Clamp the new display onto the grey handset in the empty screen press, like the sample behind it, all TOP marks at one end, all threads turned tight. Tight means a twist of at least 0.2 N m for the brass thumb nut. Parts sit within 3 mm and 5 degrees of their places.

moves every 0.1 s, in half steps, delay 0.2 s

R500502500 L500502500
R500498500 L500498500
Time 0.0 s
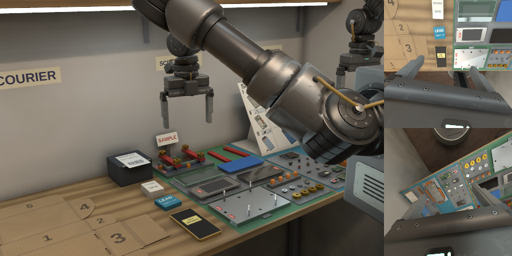C518 R619567532500600500407500464110e670468497 L495575497500600500593500536110e489496436

R500488500e500486500 L500488500e500486500
R500476500e500472500 L500474500e500472500
R500462500e500460500 L502460500e500460500
R502452498e502456496 L502452498e502454500
R502448498e502452496 L500450500e502452498
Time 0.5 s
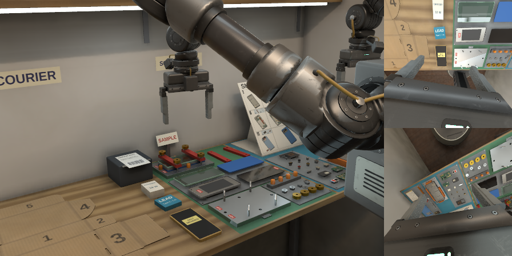C518 R619563532500600500407500464110e670465497 L494571497500600500593500536110e489493436

R500452500e502454498 L500452500e502452500
R500456500e500456500 L500456500e500454500
R500460500e500456500 L500458500e500456500
R500460500e500456500 L500460500e500456500
R500458500e500456500 L500460500e500456500
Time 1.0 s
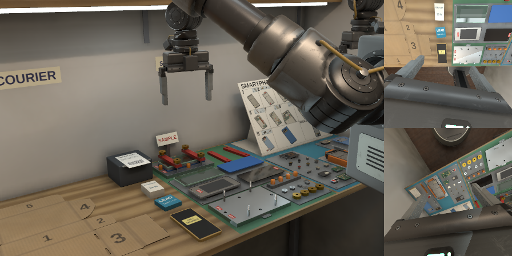C518 R619550532500600500407500464110e670454496 L495558497500600500593500536110e489481435

R500458500e500456500 L500460498e500456500
R500460500e500456502 L500460500e498458500
R500458500e500456500 L502458500e498456500
R500458500e500456500 L502458500e500456500
R500460500e500456500 L500460500e500456500
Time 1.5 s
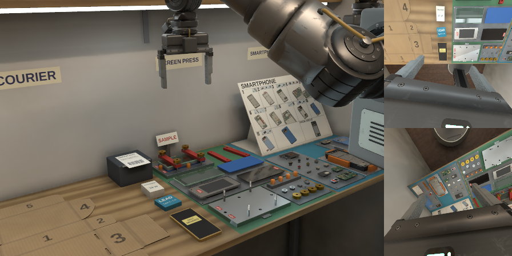C518 R619540532500600500407500464110e670443496 L494548497500600500593500536110e489470435

R502466500e498458504 L500464500e498458500
R502476500e498464506 L500474500e496466502
R500488500e498480504 L500488500e496482500
hold
hold
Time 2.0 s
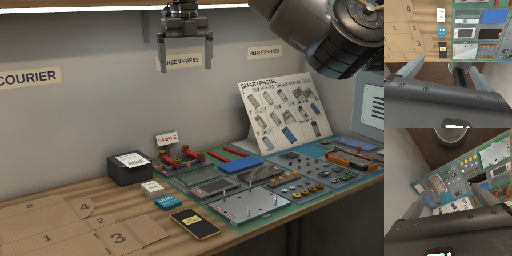C518 R619531532500600500407500464110e670432497 L495538497500600500593500536110e489459436

hold
hold
R502502498
B500500504
B501500514
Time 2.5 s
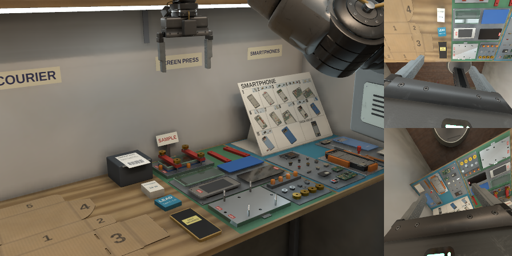C518 R619530532500600500407500464110e670431497 L495538497500600500593500536110e489459436

B503500527
R496502500 L496504496 B504500539
B505500549
R494502498 B505500558
B506500566
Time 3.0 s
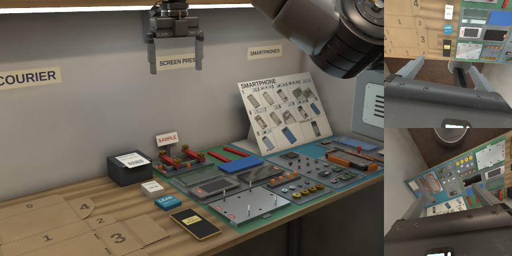C518 R608530532500600500410500456110e663431501 L487538486500600500590500544110e487459427

R500500498 L500500496 B507500573
R500500498 B507501576
B507501578
B507501580
B508501579
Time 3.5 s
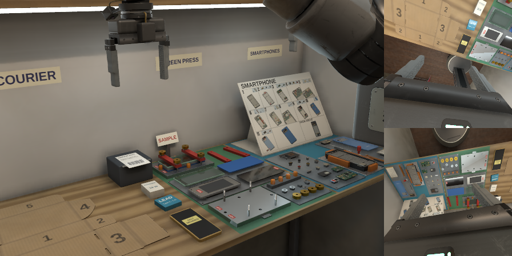C518 R575530526500600500425500434110e638431510 L470538450500600500576500565110e485459394

B507501575
B507501570
B506500564
B505500555
L502502502 B504500546
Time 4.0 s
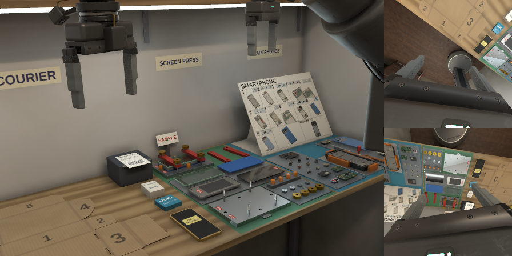C518 R543530511500600500446500416110e607431512 L463538409500600500555500584110e493459359

L502500504 B503500536
R502502502 B502500524
R504502504 B501500512
L502502506
hold
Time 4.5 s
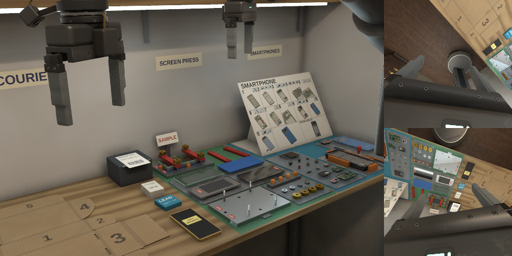C518 R529530500500600500457500410110e591431510 L464538389500600500543500590110e502459341

hold
hold
hold
R504508502500502500460
R512518510500506500460e501508524
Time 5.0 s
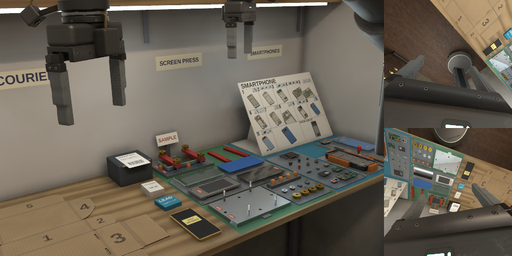C518 R529530500500600500458500409110e590431510 L464538389500600500543500590110e502459340

R523532523500512500460e502518552
R533542531500520500460e501530572
R539552537500534500460e503540584
R541560539500544500460e501548590
R539562535500552500460e499556588
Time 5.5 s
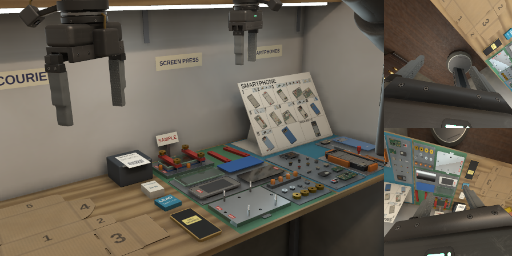C518 R533535504500600500451500413070e591435519 L464538389500600500543500590110e502459340

R535562531500556500471e495562584
R531564527500558500500e493570580
R527564525500558500500e489574572
R525568523500558500500e490578566
R523570521500558500500e488580560
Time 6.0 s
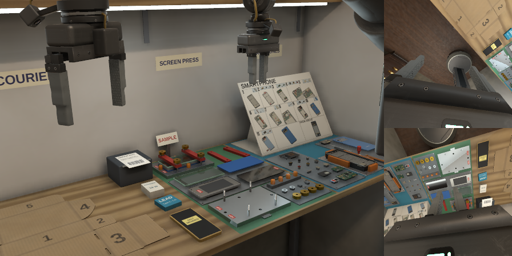C518 R543552513500600500415499448026e590449541 L464538389500600500543500590110e502459340

R521570519502558500500e488576550
R519570517500558500500e488578544
R517570515500556500500e491568536
R517572515500558500500
R517572515500558500500
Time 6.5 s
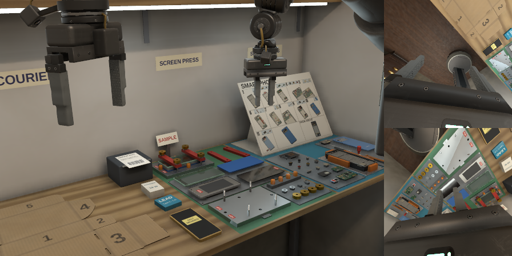C518 R548569518500600500400500496026e588469555 L464538389500600500543500590110e502459340

R516572513500558500500e493564524
R514572512500558500500e495574524
R514574512500558500500
R514578512500556500500
R514580512502554500500
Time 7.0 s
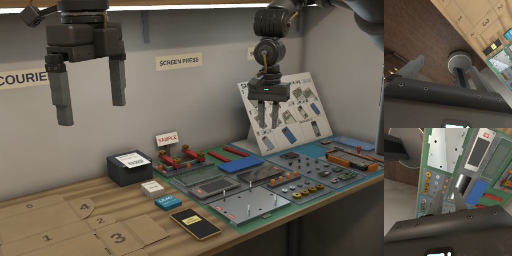C518 R552587522500600500411500546026e586485562 L464538389500600500543500590110e502459340

R512580510502550500500e498576514
R510576508500542502500e506576514
R510566508500528502500e510562512
R508552506500516500500
R506532504500508500500
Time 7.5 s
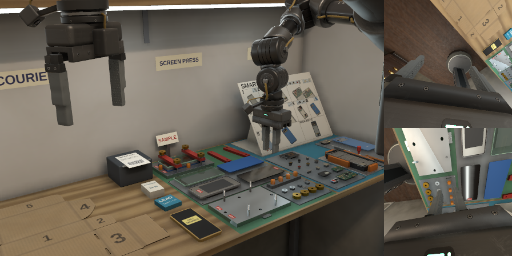C518 R555607524500600500438500579026e585503566 L464538389500600500543500590110e502459340

R502516500
R500506500
hold
hold
hold
hold
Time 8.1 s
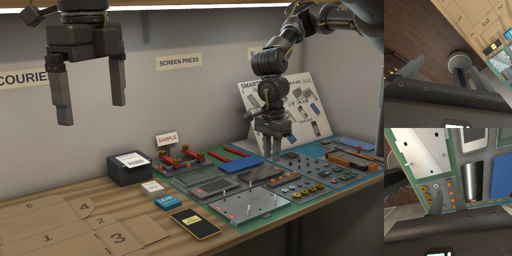C518 R556612525500600500443500582026e586510566 L464538389500600500543500590110e502459340

R500502500500502500500
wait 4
R502504500
hold
hold
hold
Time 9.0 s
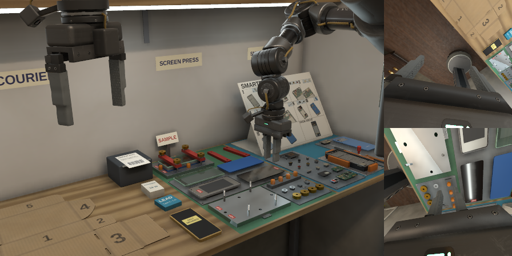C518 R556612525500600500443500582026e586510566 L464538389500600500543500590110e502459340

R500512500
R502522502
R506542504
R508556506
R510570508
R508574506
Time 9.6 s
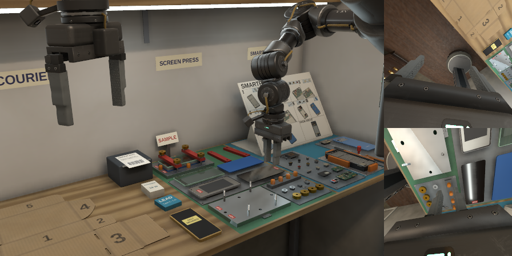C518 R556616526500600500443500582026e586513567 L464538389500600500543500590110e502459340

R506562504e512556500
R502544500e510542500
R502526500e506522500
R500514500500498500483e502510500
hold
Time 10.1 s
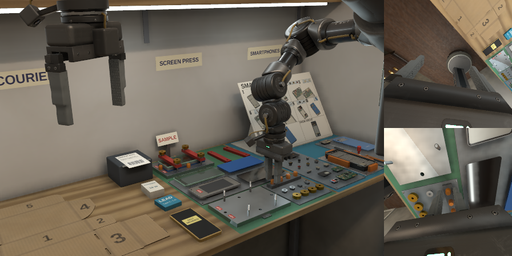C518 R558632527500600500443500582026e587526566 L464538389500600500543500590110e502459340

hold
hold
hold
hold
hold
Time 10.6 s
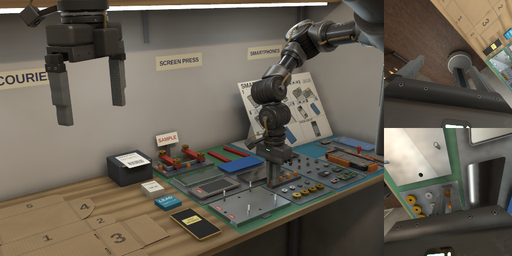C518 R558633527500600500443500582013e588527566 L464538389500600500543500590110e502459340

R500492500500500500490
R500480498
R498464490
R497456480
R491454460
R486464441
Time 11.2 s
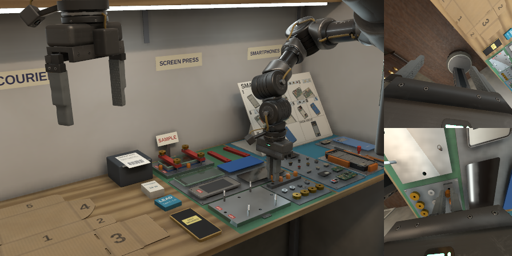C518 R558628526500600500443500582013e588525567 L464538389500600500543500590110e502459340

R484486437
R486510443
R490532456
R493544472
R498542486e485526483
